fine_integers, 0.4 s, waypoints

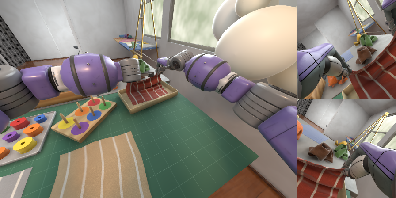R 815 -62 114, 44 17 -88, 82 33 47, 0, tips 15 47 123, 22 54 127, 3 46 125, -13 47 122. L 718 102 113, 45 14 -88, -84 -27 -47, 0, tips 12 -48 124, 21 -51 126, 1 -52 128, -13 -47 122. Base. Head 0 37. Camera 220 0 361, 80 0 -60, 0 -100 0
81463,-6203,11405,15806,23232,5720,0,1534,4749,12273,2204,5437,12661,268,4619,12526,-1259,4698,12194,71827,10179,11342,-21943,16080,-4077,0,1177,-4832,12373,2115,-5088,12583,81,-5169,12776,-1278,-4652,12192,0,0,0,2,6489

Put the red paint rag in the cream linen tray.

77100,-9188,8070,15539,24454,4771,22,2014,7875,10391,1905,2953,11468,550,3602,11917,-1259,4694,12194,67815,7398,8074,-23122,15866,-3113,0,2013,-8320,10452,1876,-2689,11386,563,-3620,11916,-1278,-4647,12193,0,-2,0,18,6493
